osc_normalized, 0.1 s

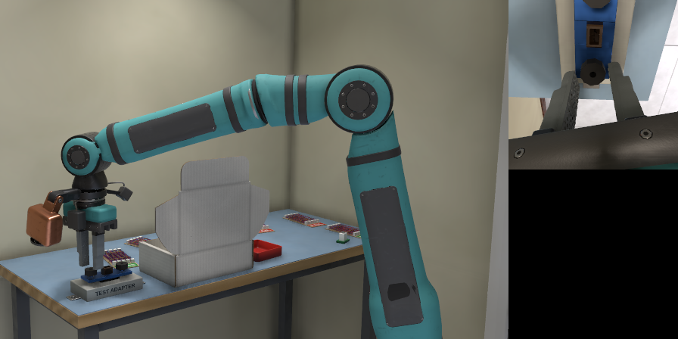R 720 28 70, -1 0 -100, -94 35 1, 30. Camera 77 1273 498, 23 -96 -17, -97 -24 2

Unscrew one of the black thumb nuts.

[0.000, 0.000, 0.000, 0.000, -0.007, -0.322, 0.45]
